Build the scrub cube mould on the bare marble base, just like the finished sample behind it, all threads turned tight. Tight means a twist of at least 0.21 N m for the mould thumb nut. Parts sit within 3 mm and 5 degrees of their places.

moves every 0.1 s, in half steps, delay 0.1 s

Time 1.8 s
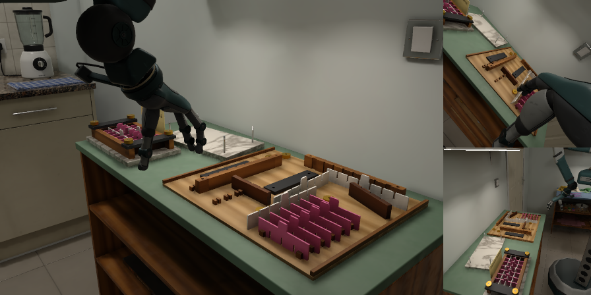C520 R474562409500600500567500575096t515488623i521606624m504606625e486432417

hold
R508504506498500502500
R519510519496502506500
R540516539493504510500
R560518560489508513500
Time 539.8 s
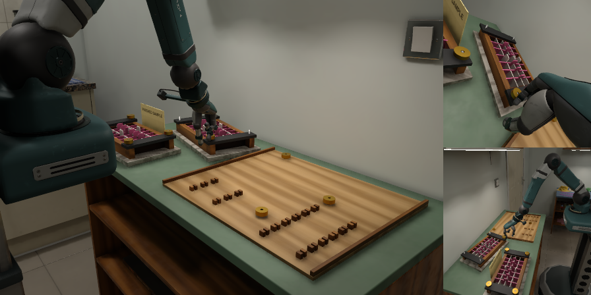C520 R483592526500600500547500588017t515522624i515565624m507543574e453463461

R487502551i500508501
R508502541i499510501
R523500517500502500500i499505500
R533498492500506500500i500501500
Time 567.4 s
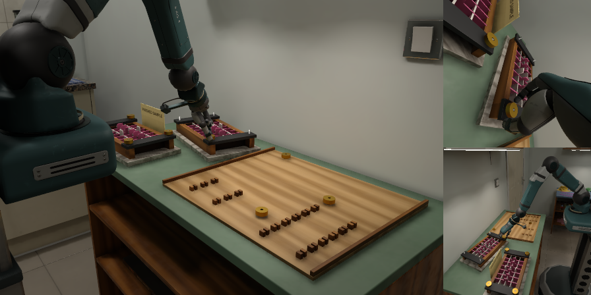C520 R487593534543590503493500600024t515520624i516574625m506543574e452467466

R498502498503490490500
R498502498500496496500
R500500500
hold
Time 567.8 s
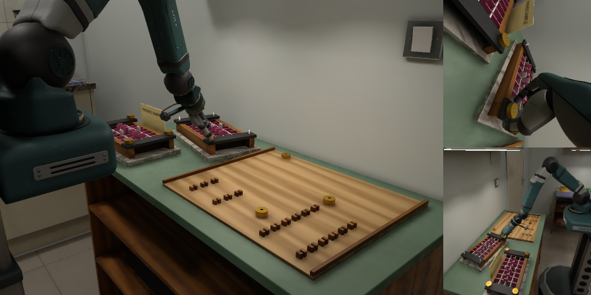C520 R487593534549587506486500599024t515520624i516574625m506543574e452467466

Rt500505500i499495500
hold
Rt500505500i500495500
Rt500504500i500495500
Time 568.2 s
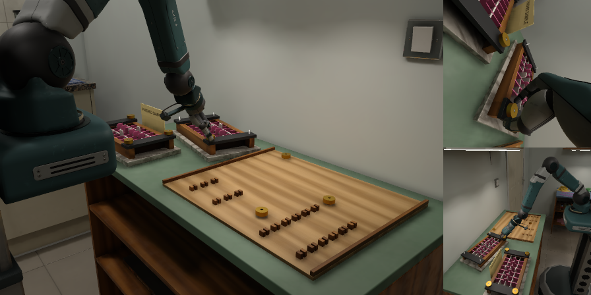C520 R487593534549587506486500599018t515524624i515570625m506543574e452467466

Rt500504500i500495500
Rt500504500i500495500
Rt500501500i500498500
Rt501511497i502489497m500500498
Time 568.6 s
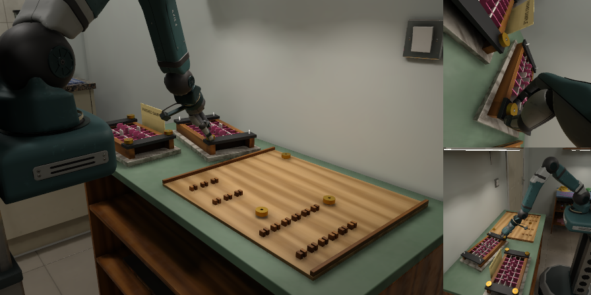C520 R487593534549587506486500599012t515527624i515565626m506543573e452467466

Rt502521493i504479492m500500497
Rt503528489i505472488m500500497
R500500500502500500500m500500497
R500500498508500496500t502521494i503480493m500500497
R502500498514500493500t502522493i504479492m500500497
Rt501519495i503481494m500500497
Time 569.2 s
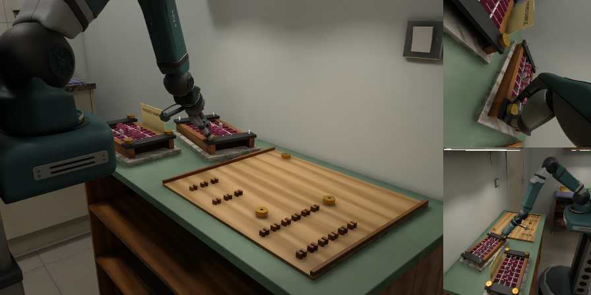C520 R487593534550586509486497599011t516528624i516564625m507544569e452467466

R500500500504500498500t501516495i501484495m500500497
Rt502519494i502481493m500500497
R502500500t502521493i503477492m500500497
R504500500500502502500t503526491i504473489m500500497
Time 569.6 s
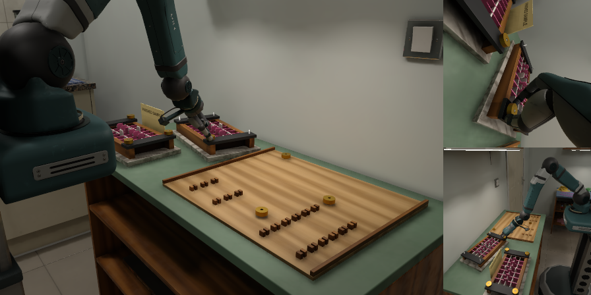C520 R487593534551585512486494599011t515528624i516565625m507544566e452468467

R506498502499516518500t503527490i504472488m500501498
R508498502498530534500i501473488
R506502502498536538500i494476489m500501499
R508500502500536536500
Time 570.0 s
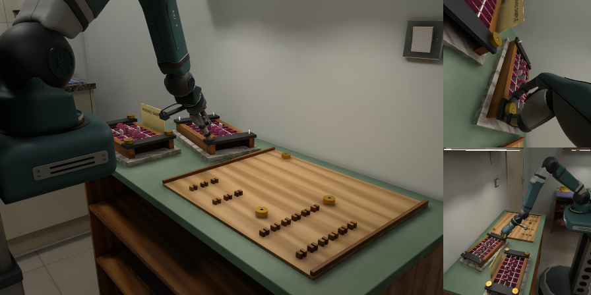C520 R487593534539592505501494600009t514529624i521562625m507544563e452467465

R514498499504538534500t507527490i500477490
R516498499506540532500
R516498497506540530500
R518498495508540529500t510527490
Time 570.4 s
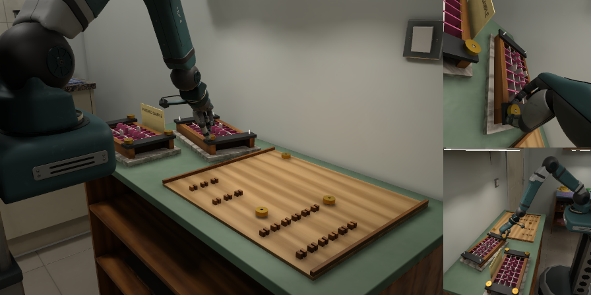C520 R487593535516599500528495596008t512530623i518561624m507545563e453467465

R518498493512540527500
R519498491512540527500
R517500489514540525500
R517500487517538523500t506525491i502477490
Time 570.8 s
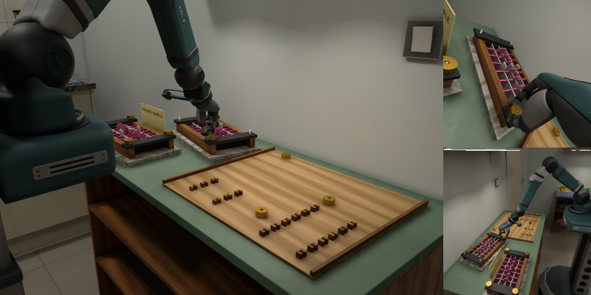C520 R487593535497600506554496584003t517534623i518560624m507545563e455467464

R515500487511526515500
Rt497510496i503478490
R507498486500504502500
Rt497509496
